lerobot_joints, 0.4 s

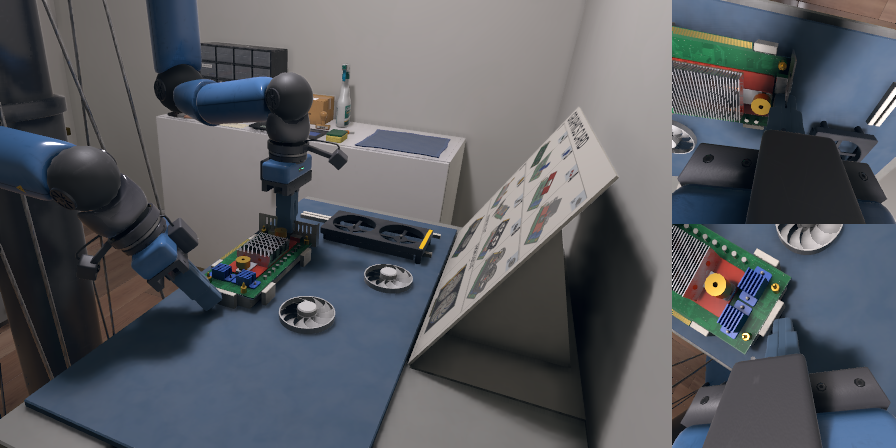R joints -3 -23 110 24 -60 -45, 383 -119 883, 44 38 -81, 65 -76 0, 0. L joints -19 -5 107 0 -102 -161, 388 107 908, 0 0 -100, 0 100 0, 0. Torso joints 802. Base. Camera 738 -577 1253, -32 86 -41, 93 37 6
{"right_j1.pos": -3.2, "right_j2.pos": -23.4, "right_j3.pos": 110.4, "right_j4.pos": 24.3, "right_j5.pos": -59.6, "right_j6.pos": -45.0, "right_grip.pos": 0, "left_j1.pos": -19.4, "left_j2.pos": -4.5, "left_j3.pos": 106.6, "left_j4.pos": 0.0, "left_j5.pos": -102.1, "left_j6.pos": -160.5, "left_grip.pos": 0, "t1.pos": 801.9, "forward.pos": 0.0, "left.pos": 0.0, "turn_left.pos": 0.0}

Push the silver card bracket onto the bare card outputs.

{"right_j1.pos": -2.8, "right_j2.pos": -23.4, "right_j3.pos": 110.3, "right_j4.pos": 25.1, "right_j5.pos": -59.8, "right_j6.pos": -45.9, "right_grip.pos": 0, "left_j1.pos": -19.5, "left_j2.pos": -4.5, "left_j3.pos": 106.6, "left_j4.pos": 0.2, "left_j5.pos": -102.2, "left_j6.pos": -160.4, "left_grip.pos": 8, "t1.pos": 802.0, "forward.pos": -0.3, "left.pos": 0.2, "turn_left.pos": 0.0}
